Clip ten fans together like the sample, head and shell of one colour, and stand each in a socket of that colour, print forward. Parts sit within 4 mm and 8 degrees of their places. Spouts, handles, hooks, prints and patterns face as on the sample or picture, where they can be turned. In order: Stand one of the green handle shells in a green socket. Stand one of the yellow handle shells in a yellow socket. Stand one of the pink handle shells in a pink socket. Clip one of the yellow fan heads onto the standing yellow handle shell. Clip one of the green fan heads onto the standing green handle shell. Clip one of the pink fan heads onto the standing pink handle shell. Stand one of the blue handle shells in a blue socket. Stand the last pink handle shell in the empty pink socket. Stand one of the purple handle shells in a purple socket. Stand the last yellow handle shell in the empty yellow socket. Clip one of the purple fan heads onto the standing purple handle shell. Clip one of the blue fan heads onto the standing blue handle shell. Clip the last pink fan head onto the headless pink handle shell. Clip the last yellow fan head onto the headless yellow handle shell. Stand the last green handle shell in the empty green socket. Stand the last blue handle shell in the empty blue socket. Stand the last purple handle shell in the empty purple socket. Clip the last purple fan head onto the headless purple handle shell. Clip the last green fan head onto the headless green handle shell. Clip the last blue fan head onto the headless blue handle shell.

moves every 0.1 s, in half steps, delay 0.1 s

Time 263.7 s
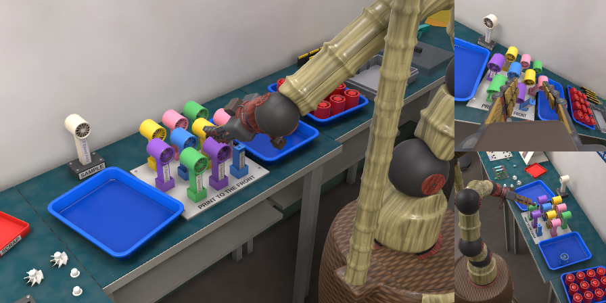C536 R497661506466555576550442564058e605565471

R569538598495468418500
R565538594491464422500
R563536589488460428500
R560534587485458433500
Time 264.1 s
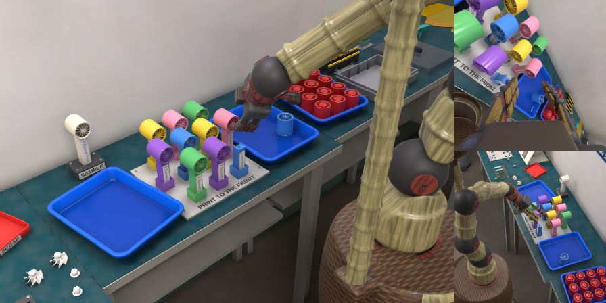C536 R510670526486573567495432573058e608563470

R559534585482454439500
R558532584479452445500
R558532581478452452500
R556530579478452457500
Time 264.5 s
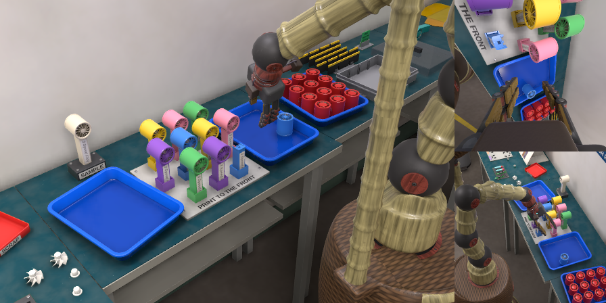C536 R523678546500586551441459570058e601561470

R556532582476450462500
R559534585473450465500
R560536587473452470500
R558536584476456476500
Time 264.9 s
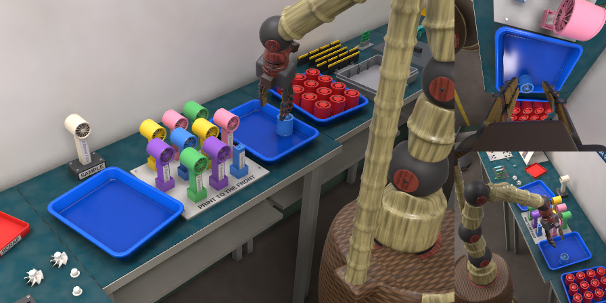C536 R533684561506593536416486552058e594560476

R549536570482466484500
R534530545489478491500
R520522523496490496500
R510510507500496497500
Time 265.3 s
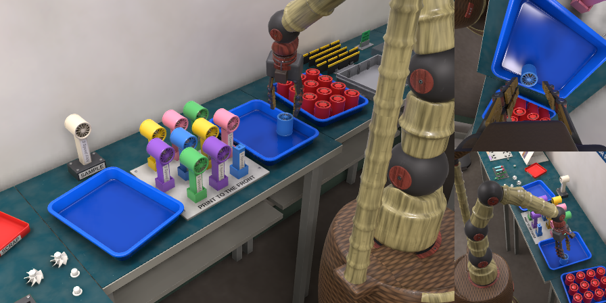C536 R541692573508596525405500533058e587562489

hold
hold
hold
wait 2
R503506500
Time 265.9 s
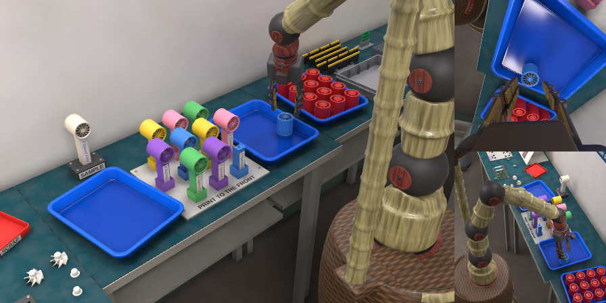C536 R541693574509596526405500532058e587563489

R503516500
R503530500
R503536500
R501534499
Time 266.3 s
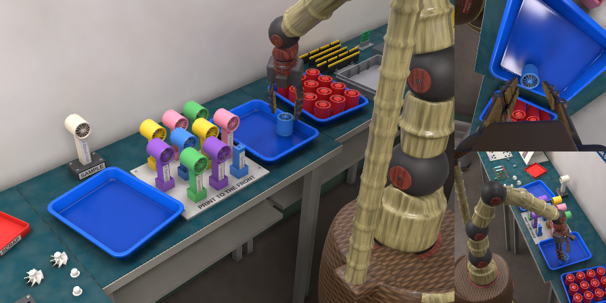C536 R541696574509596526405500532058e585563491

R501524499
R503512497
hold
hold
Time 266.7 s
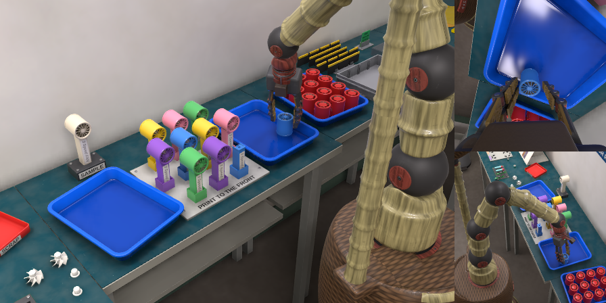C536 R541702574509596526405500532058e583565494

R503496500500502500482
hold
R500498500500500500500
R501498499
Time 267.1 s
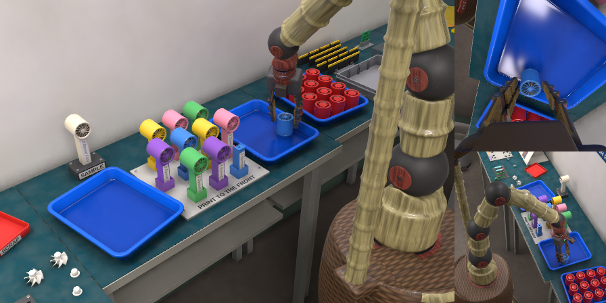C536 R541702574509596526406500533058e583565494

hold
hold
hold
hold
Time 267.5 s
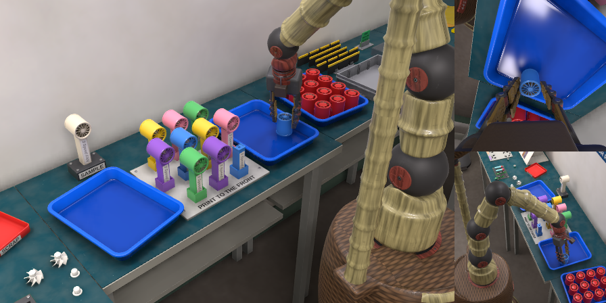C536 R541702574509596526405501533048e583565494

R503496500500500500490
hold
hold
hold
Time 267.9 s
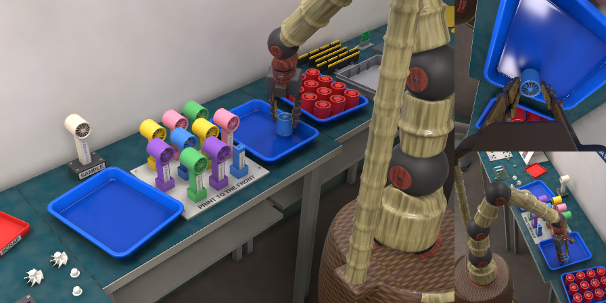C536 R541702574510596526405501533047e583565495

hold
hold
R501474499
R500448494503502503500
